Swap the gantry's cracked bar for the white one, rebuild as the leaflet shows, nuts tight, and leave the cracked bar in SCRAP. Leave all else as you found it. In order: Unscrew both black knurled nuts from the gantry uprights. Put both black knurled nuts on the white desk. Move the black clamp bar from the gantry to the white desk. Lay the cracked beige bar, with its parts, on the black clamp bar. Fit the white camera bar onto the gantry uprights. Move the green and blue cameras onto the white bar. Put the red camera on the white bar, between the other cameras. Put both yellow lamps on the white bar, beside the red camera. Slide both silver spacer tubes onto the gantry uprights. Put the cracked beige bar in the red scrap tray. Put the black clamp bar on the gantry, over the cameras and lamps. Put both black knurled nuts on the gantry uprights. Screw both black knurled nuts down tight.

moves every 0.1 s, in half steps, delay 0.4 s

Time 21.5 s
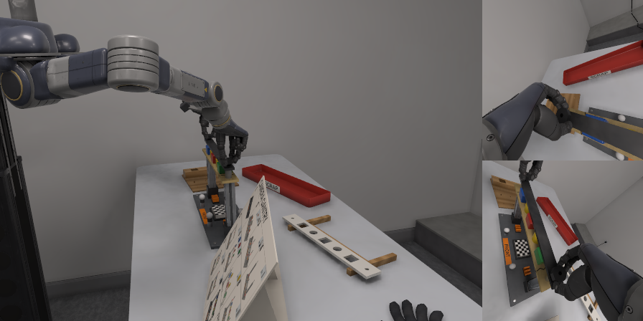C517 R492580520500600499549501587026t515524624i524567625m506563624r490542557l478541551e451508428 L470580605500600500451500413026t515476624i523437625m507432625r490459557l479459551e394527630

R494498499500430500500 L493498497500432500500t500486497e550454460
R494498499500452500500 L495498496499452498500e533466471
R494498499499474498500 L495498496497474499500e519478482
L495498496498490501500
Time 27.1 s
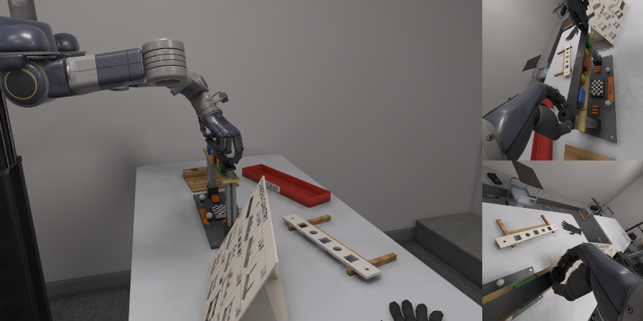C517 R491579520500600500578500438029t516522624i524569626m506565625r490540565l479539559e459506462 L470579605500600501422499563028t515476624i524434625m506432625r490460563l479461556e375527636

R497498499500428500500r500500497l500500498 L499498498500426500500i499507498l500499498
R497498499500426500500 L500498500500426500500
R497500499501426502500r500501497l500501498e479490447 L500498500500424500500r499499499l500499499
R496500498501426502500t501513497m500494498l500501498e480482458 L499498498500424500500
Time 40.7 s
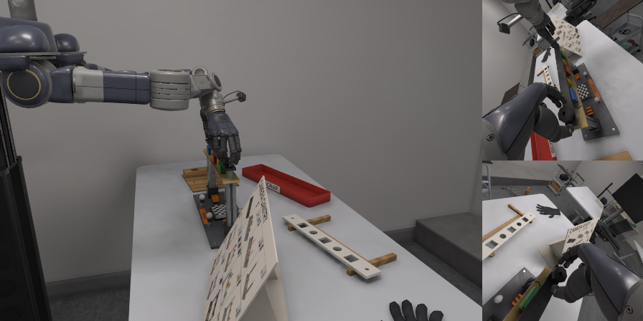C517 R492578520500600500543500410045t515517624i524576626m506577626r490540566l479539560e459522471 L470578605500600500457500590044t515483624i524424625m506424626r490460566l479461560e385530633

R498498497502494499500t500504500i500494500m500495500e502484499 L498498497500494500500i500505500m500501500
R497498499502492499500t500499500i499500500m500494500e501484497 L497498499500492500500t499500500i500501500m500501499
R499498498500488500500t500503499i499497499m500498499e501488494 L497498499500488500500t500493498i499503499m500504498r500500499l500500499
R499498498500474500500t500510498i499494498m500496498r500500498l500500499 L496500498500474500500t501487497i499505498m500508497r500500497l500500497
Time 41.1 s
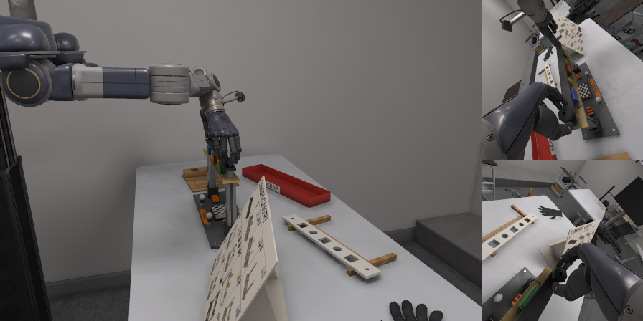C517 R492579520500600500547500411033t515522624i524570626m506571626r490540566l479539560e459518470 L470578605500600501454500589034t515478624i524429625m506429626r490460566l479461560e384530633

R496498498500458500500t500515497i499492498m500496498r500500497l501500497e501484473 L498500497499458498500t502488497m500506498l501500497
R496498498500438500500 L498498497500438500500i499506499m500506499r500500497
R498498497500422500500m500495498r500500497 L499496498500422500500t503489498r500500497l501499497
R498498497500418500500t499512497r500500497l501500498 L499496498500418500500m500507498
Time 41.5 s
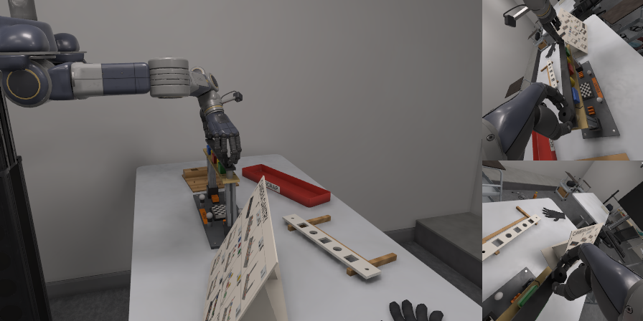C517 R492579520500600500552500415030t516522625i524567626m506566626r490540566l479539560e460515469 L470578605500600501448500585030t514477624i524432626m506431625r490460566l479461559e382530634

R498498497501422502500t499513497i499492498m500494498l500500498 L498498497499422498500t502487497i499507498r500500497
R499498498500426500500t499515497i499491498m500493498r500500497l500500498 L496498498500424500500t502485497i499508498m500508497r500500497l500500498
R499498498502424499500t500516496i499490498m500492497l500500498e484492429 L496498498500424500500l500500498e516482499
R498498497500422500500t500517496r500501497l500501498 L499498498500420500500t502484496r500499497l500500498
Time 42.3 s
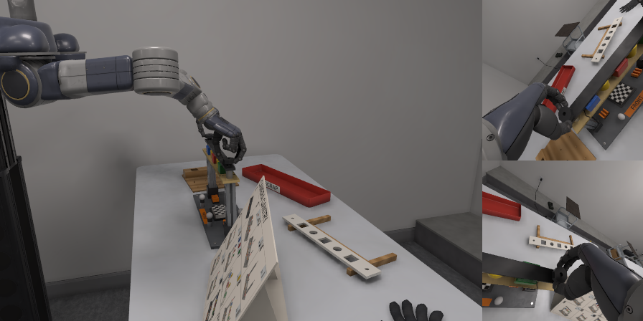C517 R492579520500600500600500500028t515524624i524566626m506567625r490540560l479540554e457510443 L469579605500600501400500501028t515475624i524433625m506432625r490460559l479460553e371523638

R499498498502428499500 L500498500500426500500
R499498498502432499500 L499498498500432500500r500498499l500499499e567508467
R499498498500434500500r499501499 L497498499500434500500
R500498500500430500500e501576504 L497498499500430500500e561504465
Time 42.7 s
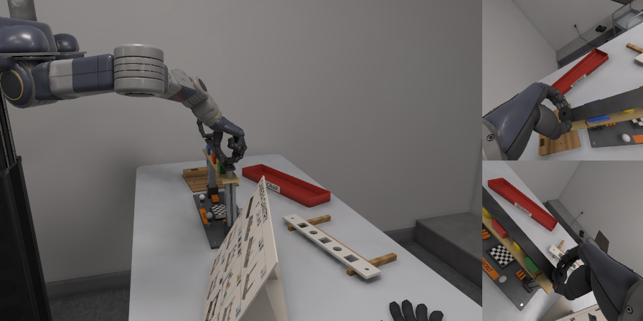C517 R491579520500600499583501556027t515524624i524566625m506566625r490541557l478541552e453509430 L469578605500600500417500445027t515475624i524433625m507432625r490459557l479459551e381524635

R498498501502424499500e502604521 L497498499498426501500
R497498499502422499500e506600542 L497498499498424501500e561486457
R497498499499420498500e515564559 L496500498501422502500e559460456
R497498499499422498500 L497498499501424502500e557450455
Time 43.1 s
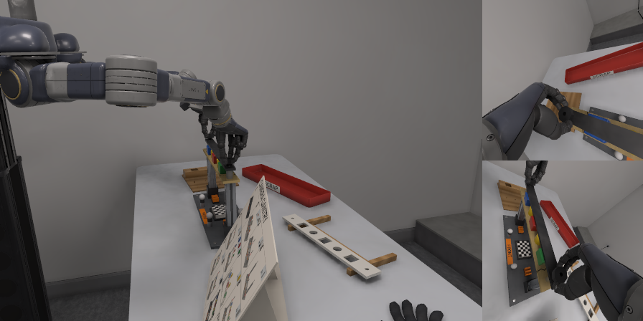C517 R492578520500600500544500590027t515524624i524566625m506566625r490542556l478542551e451515426 L470578605500600500456500410027t515475624i524433625m507432625r490457556l478458551e395526629

R497498499500440500500 L497498499500442500500e537456468
R497498499500462500500 L497498499499464498500e523470480
R496498498499482498500 L496496498500482500500
R497498499 L497498499
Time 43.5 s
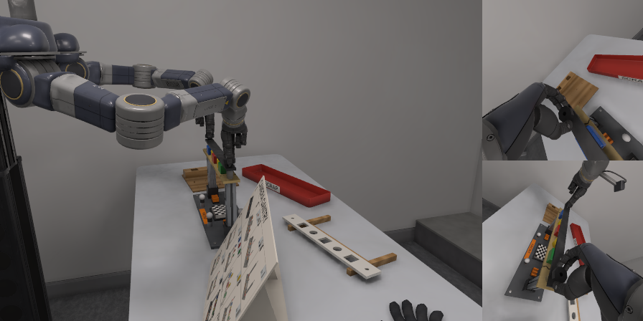C517 R492578520500600500489500599027t515524624i524566625m506566625r490543556l478542551e452533433 L470578605500600500511500401027t516475624i524433625m507432625r490457556l478458550e408522621

hold
hold
Rt501518495r500501500
R497498499
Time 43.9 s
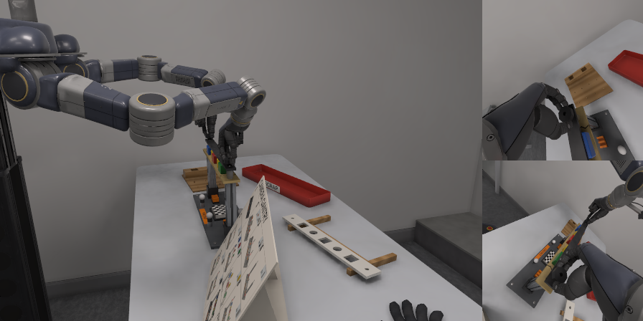C517 R492578520500600501459499591027t515524624i524566625m506566625r490543556l478542551e455533440 L470578605500600500541500409027t516475624i524433625m507432625r490457556l478458550e413516616

L496498501
R496498501
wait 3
R497496499500502500500t501509498i499496499m500496499 L497498499500502500500t501492498i499504499m499504499
R497496499500508500500t500501500i500499500m500499500 L497498499500508500500t499500500i500501500m500501500e501482497
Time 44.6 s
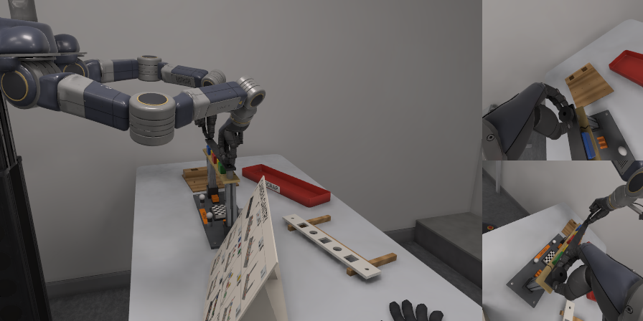C517 R492578520500600500459500591027t515524624i524566625m506567625r490543556l478542551e455533441 L470578605500600500541500409027t516475624i524433625m507432625r490457556l478458550e413516616

R497498499502524499500t500499500i500502500m500501500 L497498499500524500500t500502500i500498500m500498500e495468503
R497498499500542500500t500498500i500503500m500503500 L497498499500542500500t500502500i500497500m501497500
R496498498500566500500t501497500i500504500m500504500e479502454 L496498498500566500500t500503500i500496500m500496500
R499498498499584498500t501493500i500509500m500508500r500499502l500499501 L497498499501584497500t500506500i500493500m500493500r500501502l500501501
R497498499500588500500t500495500r500500504l500498504 L496500501499588498500t499505500r500503503l501502505
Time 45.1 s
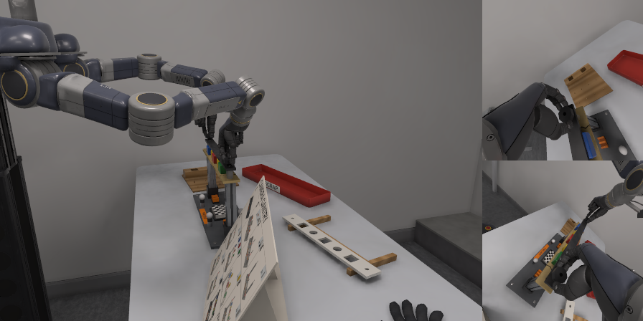C517 R492578520500600500463500593029t515523625i524566626m506567626r490543556l478542551e455533440 L470578605500600500537500407029t516476624i524432625m506432625r490457556l478458550e413514617

R496498501503584501500t500498500i499505500r500499504l500499503 L497500499500584500500r500502506l500502504
R498498501502580499500r500497504l501498504 L500498500502580499500r500501504l501502504
R498500501500580500500r500497504l501499504 L498498501500578500500l500501504
R497500499501580502500r500499504l501499504 L497498499500578500500r500500502e433494533
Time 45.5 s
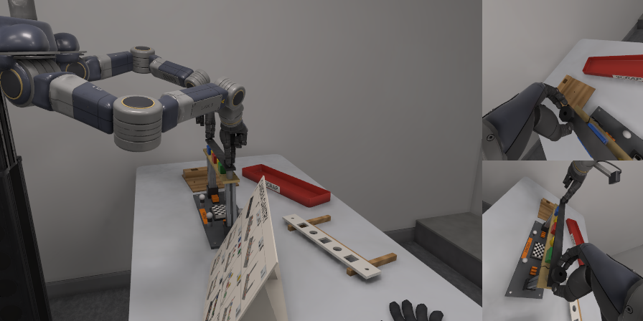C517 R492578520500600499514501599040t515518625i524573626m506573626r490543557l478541552e450533430 L469578605500600500485500401040t516481624i524426626m507426625r490458557l478459551e406508623

R497498499500580500500r500500504 L497498499499578498500r500500502l500499503
R500498500500580500500r500500502 L497498499499578498500r500500502l501500502e438494522
R500498500500582500500r500500502l500500501 L497500499500580500500r500500502
R500498500500580500500 L500500500500578500500r500500502
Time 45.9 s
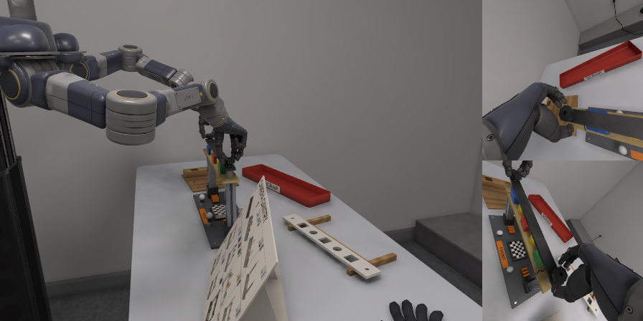C517 R491578520500600500568500573044t515517625i524576625m506576626r490540562l478539557e449529426 L469578605499600500431500427044t515483624i524423625m507424625r490459561l478461557e392507631

R499498498500572500500e524504568 L500498500500570500500r500500502
R499500498500566500500 L500496500499564498500
R499500498500564500500 L500498500499564498500
R497500499498564501500e514502568 L499498498502566499500
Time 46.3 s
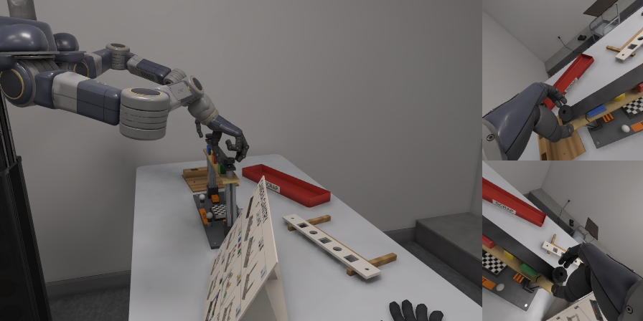C517 R491578520500600500598500522044t515517625i524576625m506576626r490540565l478539559e453530434 L469579605499600501402499479044t515483624i524423625m507424625r490459564l479461559e378505636

R499498498498566501500 L498498497502568499500e506594498
R499498498500568500500 L498498497500570500500e519610490
R496500498500572500500e506488568 L497502499500574500500
R498502497500578500500e508462567 L498500497502578499500
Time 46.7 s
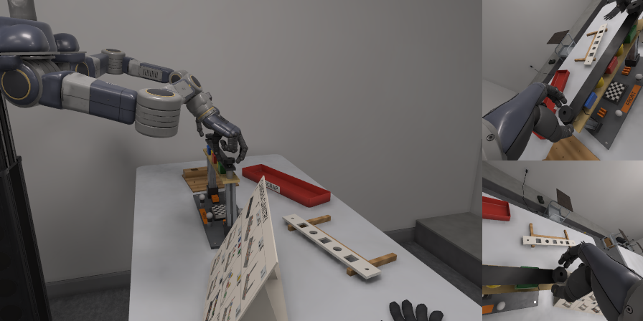C517 R491578521500600501596500472044t515517625i524576625m506576626r490540566l478539559e457531447 L469578605500600500404500527044t515483624i524423625m507424625r490459566l479461559e372510638

R501498497500566500500e506456556 L498498497502566499500
R499496498500544500500e502466535 L498498497502544499500
R498496497500522500500 L498498497502524499500
hold
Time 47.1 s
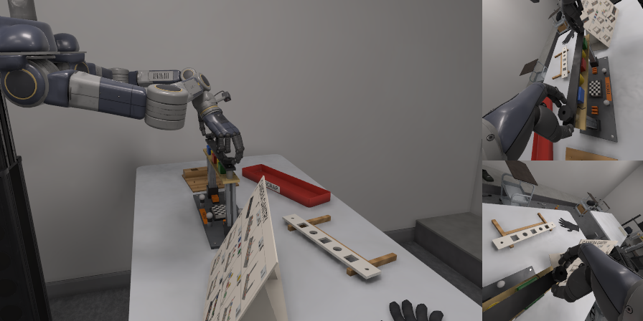C517 R491578521500600500569500427044t515517625i524576625m506576626r490540566l478539559e458531462 L469578605500600500431500572044t515483624i524423625m507424625r490459566l479461559e376528636

hold
hold
hold
L499498498
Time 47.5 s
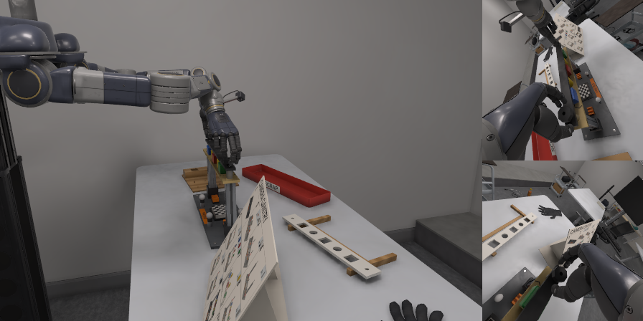C517 R491578521500600500545500411044t515517625i524576625m506576626r490540566l478539559e459524470 L469578605501600500455500589044t515483624i524423625m507424625r490459566l479461559e383529634

hold
R499500496
hold
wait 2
R499500498500498500500t500505500i500495500m500494500e500492500 L499498496500498500500t500495500i499505500m500505500
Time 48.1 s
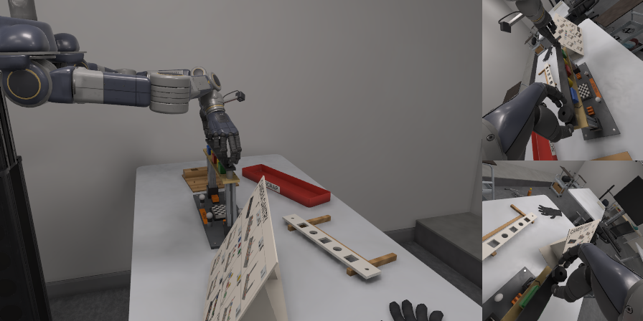C517 R491578521500600500545500411044t515517625i524576625m506576626r490540566l478539559e459524470 L469578605501600500455500589044t515483624i524423625m507424625r490459566l479461559e383529634

R498500497500496500500e502484499 L499498496500496500500
R498498497502496499500t500505500i500495500e503480501 L498500497500494500500t500495500i500505500m500505500
R498498497502496499500t500505500i500495500m500494500e502486499 L497498499500494500500t500496500i500505500m500505500
R499498498500494500500i500495500m500494500e501486502 L496498498500496500500t500496500i500505500m500505500
R498498497500494500500t500505500i500495500m500494500e501486497 L498498497500494500500t500496500i500505500m499500500
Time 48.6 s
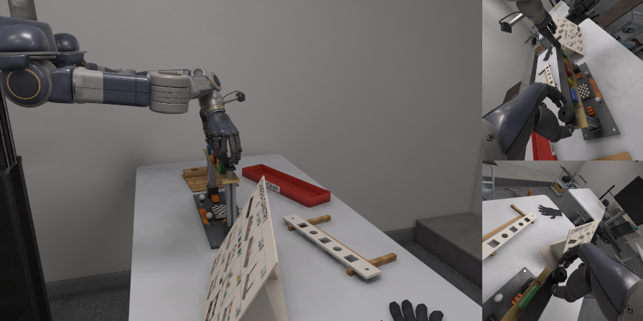C517 R492578520499600500546500411044t515517625i524576625m506576626r490540566l478539559e459523470 L469578605501600500455500589044t515483624i524423625m507424625r490459566l479461559e383529634

R498498497500492500500t499500500m500500499e501488497 L499498498500492500500t500501500i500506500m500499500
R498500497500486500500t500508498i500497499m500496498r500500499e501486494 L499500498500488500500t501494499i500503499m500503499
R496500498500474500500t500515496i499494498m500493497r500500497l501501498 L498500497500474500500t501489497i499505498m500507498r500500497l500500498
R497498499500458500500t501520495i499492498m500491497 L496498498500458500500t501491498i499502499m500505499
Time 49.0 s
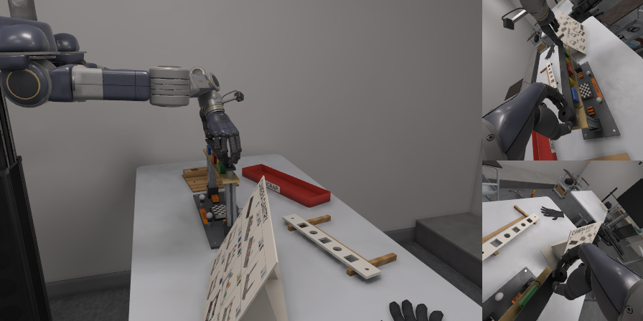C517 R492578520500600500549500413031t516523625i524569626m506569626r490540566l478539559e460519469 L469578605501600500451500587031t515477624i524431626m507430625r490459566l479461559e382529634

R499498498500440500500t500518495r500500497l501501497e501482454 L496498498500440500500t502491498i499504499l501500497e483500507
R498498497500426500500i499491498m500490497r500500497 L499498498503426501500t502490498i499505499m500505499r500500497l501499497e461478514
R498498497500422500500l501500498 L498498497502420499500t502489498i499506499m500506498
R498498497500424500500r500500497l500500498 L498498497499422498500t502487497i499507498m500507498r500500497l500500498
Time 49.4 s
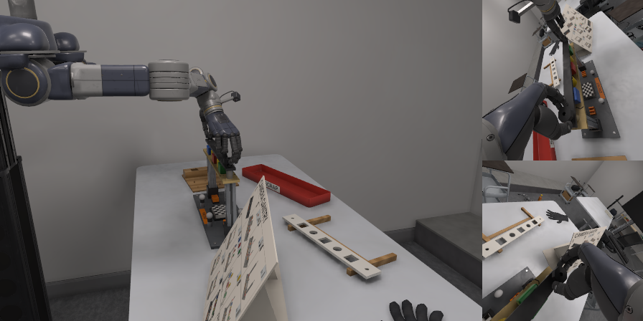C517 R492578520500600500556500417029t516523625i524567626m506568625r490540566l478539559e460516467 L470578605501600500444500583030t515477624i524433626m506431625r490459566l479461559e380528635

R499498498502428499500 L499498498498426501500t502486497i499508498r500500497l500500498
R499498498500428500500r500501497l500500498 L499498498500428500500t502489497i499506498m500506498l500500498
R498498497500426500500e480494429 L498498497500426500500t502489498r500499497l500499498
R498498497500424500500r500501497l500501498 L497498499500422500500i499505499l500499498
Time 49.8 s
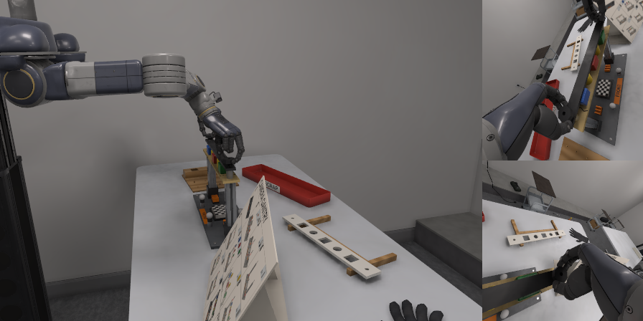C517 R492578520500600499591500459028t516525624i524567626m506568626r490540561l479540556e460513455 L469578605500600502409499542029t515475624i524432625m506431625r490460561l479460555e372524637

R497498499500424500500 L499498498500422500500t502488497i499506499
R497500499501424502500e477498448 L500498500500422500500t502489498r499499499l500499499
R499500498501424502500r500501499l500501498 L499498498500422500500t502487497m499506498
R499500498500428500500 L499498498500426500500t502486496i498507498m499507497r499499499l500499499
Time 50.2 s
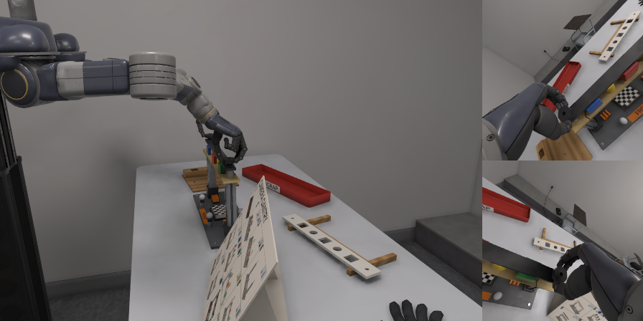C517 R492578520500600499599500513028t516525624i524567626m506567626r490541559l479540554e456512440 L469578605499600501401500488028t515475624i524433625m507431625r490459558l479460553e373518638

R499498498502432499500 L497498499500430500500t502489497i499506498m500505498r500499499e569510466
R497498499502432499500 L497498499500432500500
R499498498500430500500 L497498499501430502500t502489498i499506499e562506464
R498498501499426498500e504586521 L497498499501426502500r500499500
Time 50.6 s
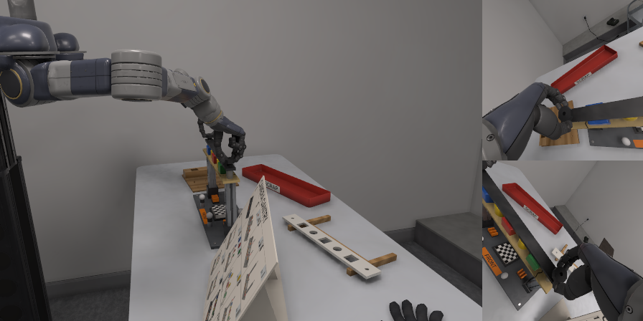C517 R492578520500600499576500565028t516525624i524567626m506567626r490541557l478541552e452511428 L470578605499600500424500436028t515475624i524432625m507431625r490458557l478459551e385519634

R498498501499422498500e507598539 L497498499501424502500e561494457
R497500499500420500500 L497498499500422500500e560468453
R494500499498420501500e523524564 L497498499500422500500e556450454
R496500501499436498500e514510543 L497498499500438500500e541456461
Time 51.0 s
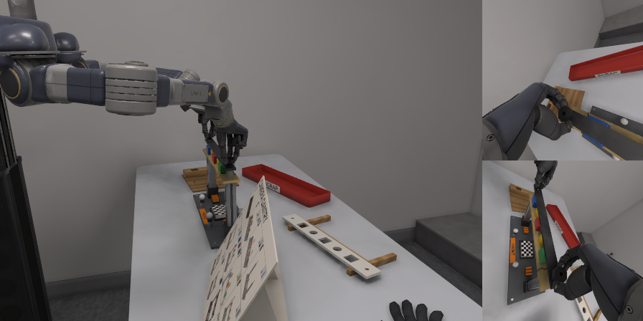C517 R492578520500600500535500594028t516524624i524567626m506567626r490542556l478542551e450518425 L470578605499600500466500406028t515475624i524432625m507431625r490458556l478458551e399521628

R496498501500458500500 L497498499500460500500e524470472
R497498499497478499500 L497498499500480500500
hold
hold
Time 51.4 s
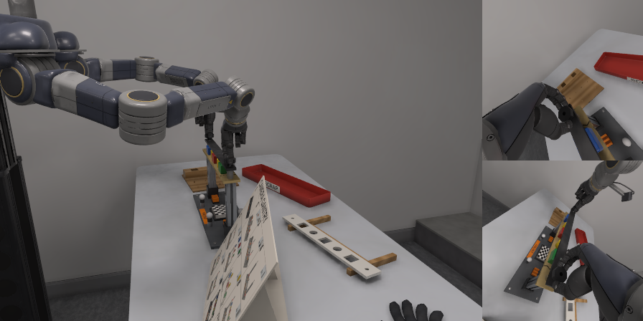C517 R492578520501600501478500597028t516524624i524567626m506567626r490542556l478542551e453531435 L470578605499600500524500403028t515475624i524432625m507431625r490457556l478458551e411515619

hold
hold
hold
L496498501
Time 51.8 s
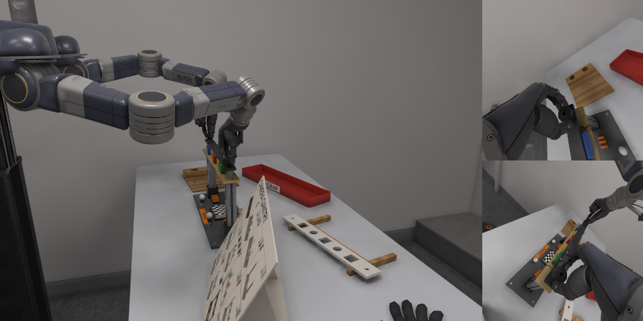C517 R492578520501600501459500591028t516524624i524567626m506567626r490542556l478542551e455532440 L470578605499600500542500409028t515475624i524432625m507431625r490457556l478458551e414512615

R496498501
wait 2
R497498499500502500500t499515496i499493498m500493497r500501500 L496498501500504500500t501491498i499505499
R497498499500508500500t500506499i500497499m500497499 L496498501500508500500t500496499i500502499m500502499e501484497
R497498499500524500500t500499500i500501500m500501500r500499500 L498498501500522500500t500501500i500499500m500499500e496472501
R497498499500542500500t500498500i500502500m500502500r500499500 L497498499500542500500t500502500i500498500m500498500
R497500499500564500500t501497500i500504500m500503500 L497498499500564500500t499503500i500497500m500496500e469472525
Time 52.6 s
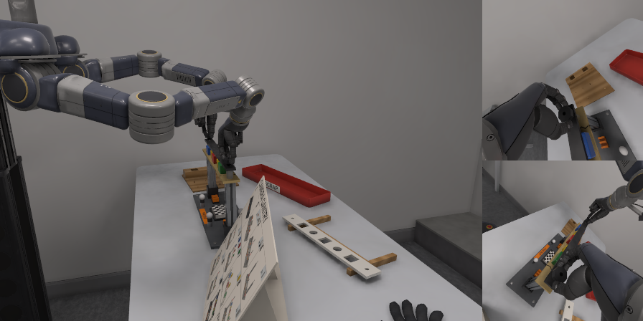C517 R491578520501600500459500591028t516524624i524567626m506567626r490542556l478542551e455532440 L470578605499600499541500409028t515475624i524432625m507431625r490457556l478458551e414512615

R497500499500582500500t501497500i500505500m500504500 L497498499500582500500t499504500i500496500m500495500
R497498499502586499500t500495500i500508500m500508500r500500503l500499503e482474454 L497498499499586498500t500505500i500493500m500494500r500502503l500501503
R496496501502582499500m500506500r500499503 L497498499499582498500t500504500r500503504e442496543
R497498502500578500500t499498500r500499507l501498506e498478489 L497500499500578500500i500497500r500502506l501502506
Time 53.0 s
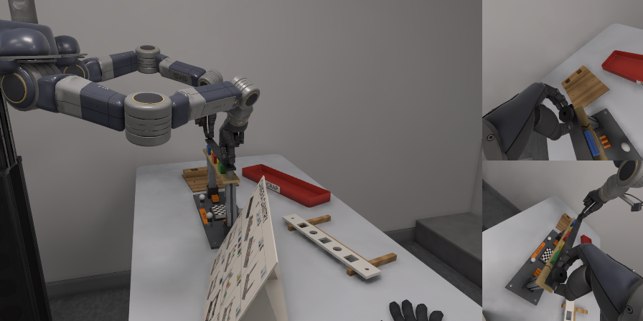C517 R491578520501600500476500597031t515522624i524568625m506569626r490542556l478542551e453533435 L470578605499600500525500403031t516477624i524431625m507431625r490457556l478458551e412507617

R498500501501576502500l501499503 L497500499500576500500r500501503l500501504
R498500501501576502500 L498498501499574498500r500500502l500500503
R499498498500578500500r500500502l500500502e518482527 L499498498499576498500r500500502l500500502
R500498500502582499500r500500502 L497498499500580500500
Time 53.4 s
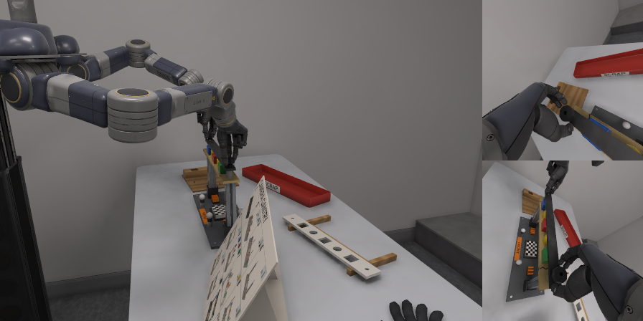C517 R491578520501600500529500596041t516519624i524574625m506574626r490542558l478541552e450527425 L469578605499600500471500404041t515481624i524426626m507425625r490458557l478459552e400503625

R500498500502586499500 L497498499500584500500r500500502
R498498501500582500500r500500502l500500502e528502568 L497500499497580499500r500500502l501500501
R499498498500572500500 L498500501499570498500r500500502e469502508
R499500498500566500500 L500498500500564500500r500500502l500500501
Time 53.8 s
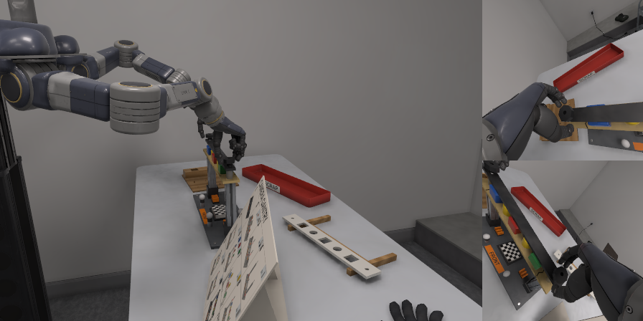C517 R491578520500600499581500559044t515517624i524577625m506576626r490541564l479540556e451525428 L469578605499600501419499441044t515483624i524424626m507424625r490460562l478460557e386502633

R499500498500564500500e517504566 L499498498500562500500
R499498498498564501500 L499498498499564498500l500501501e486582512
R499498498498566501500 L499498498499568498500e499608506
R497500499500568500500 L497498499500570500500e516608494
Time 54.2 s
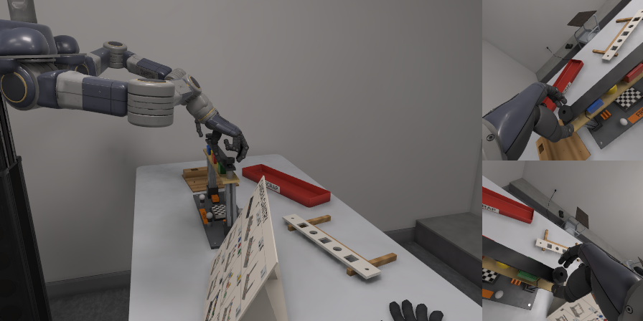C517 R491578521501600500600499504044t515517624i524577625m506577626r490540566l478540559e456525440 L469578605499600501400499496044t515483624i524424626m507424625r490460565l479460558e375503636

R497500499500572500500e505490566 L496500498502574499500
R498500497500572500500e504468564 L498500497502574499500
R499498496500556500500e503460551 L499498496502558499500
R498498497500536500500e500474533 L499498496500538500500
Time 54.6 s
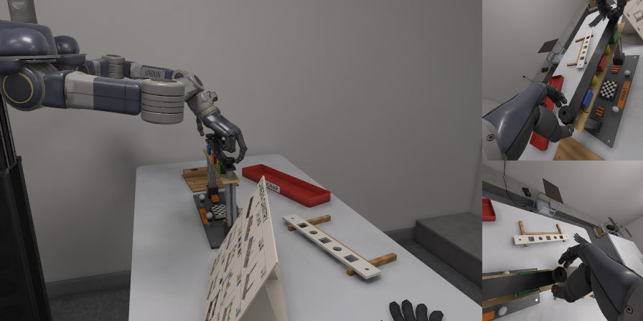C517 R491578520500600500590500457044t515517624i524577625m506577626r490540566l478540559e459526454 L469578605500600500409500542044t515483624i524424626m507424625r490460566l478461560e372518638

R498498497500518500500 L498498497500518500500
hold
hold
hold
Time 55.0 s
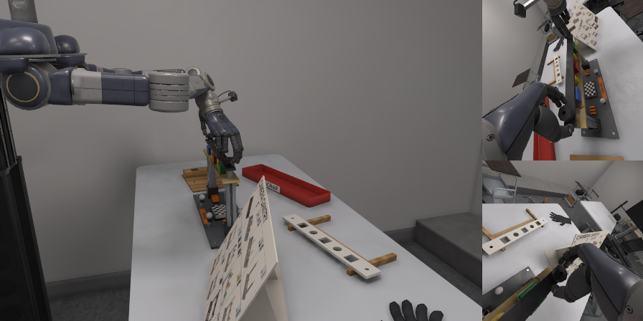C517 R491578521500600500559500419044t515517624i524577625m506577626r490540566l478540559e460521467 L469578605501600500441500581044t515483624i524424626m507424625r490460566l479461560e380528635

hold
hold
hold
R499498496 L498500497
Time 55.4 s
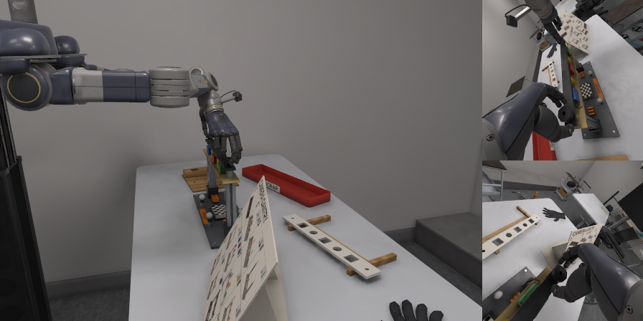C517 R491578521500600500552500414044t515517624i524577625m506577626r490540566l478540559e460520469 L469578605501600500448500585044t515483624i524424626m507424625r490460566l479461560e382529635

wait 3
R499500498502498499500t500505500i500495500m500494500e500490500 L501498497500498500500t500495500i500505500m500504500
R499500498502496499500e502482499 L501498497500496500500e503504498
R498500497500494500500t500505500i500495500m500494500e501482502 L498498497502496499500i500505500m500504500
R498500497500494500500t500504500i500495500m500494500e502490499 L496498498502494499500t500496500i500506500m500504500
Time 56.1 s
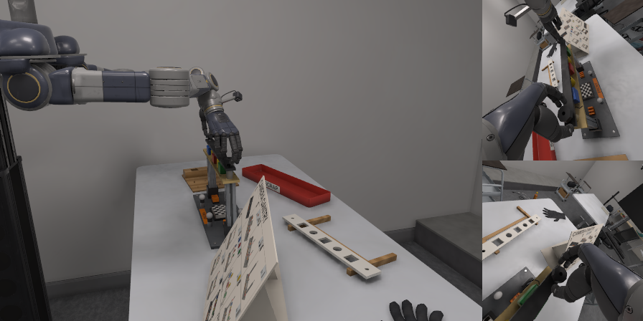C517 R491578520500600500552500415044t515517624i524577625m506577626r490540566l478540559e460520469 L469578605501600500448500585044t515483624i524424626m507424625r490460566l479461560e382529635

R499496498500494500500t500504500i500495500m500494500e499490498 L499496498500494500500t500496500i500506500m500504500
R498498497500494500500t500504500i500495500m500499499 L498498497500494500500i500506500m500504500
R496500498500492500500t500499500i500494500 L498498497500492500500t500496500i500501500m500504501
R497500499500488500500t500505499i499498499m500496498 L497498499500488500500t500501500m500501501
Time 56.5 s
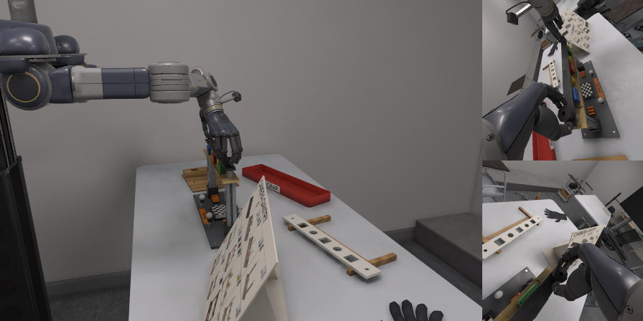C517 R491579520500600500554500416035t515522624i524572625m506571626r490540566l478540559e460517468 L470579605501600500446500584036t515479624i524428626m507427625r490460566l479461560e381529635

R499498498500474500500t500511497i499495498m500492498r500500497l501500498 L497498499500474500500t500494499i499505499m500502499l500500499
R499498498500458500500i499496499 L498500497500458500500t501487497i499508498m499505497r500500497l501500497
R498498497500440500500t500512497i499495499l501501497e498484451 L498498497500440500500e469476511
R498498497500428500500t500513497i499494499r500500497 L499498498502428499500t502487497i499507498m499506498r500500497
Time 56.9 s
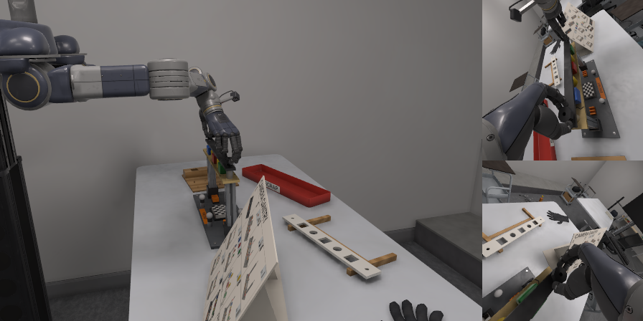C517 R492578520500600500558500419031t516523625i524568626m506569626r490540566l478540559e460516467 L470578605501600500441500581029t515477625i524433626m507431625r490460566l479461560e380529635

R498498497500424500500l500500498 L499498498502424499500r500500497l501499497
R498498497502426499500m500493498r499500497l500500498 L498498497500424500500
R498498497502428499500t499515497i499493498m500492498r499500497l500500498 L499498498500426500500r500500497
R499498498500426500500t500517496i499492498m500491497l500501498 L499498498500426500500t503488497r500500497l500500498
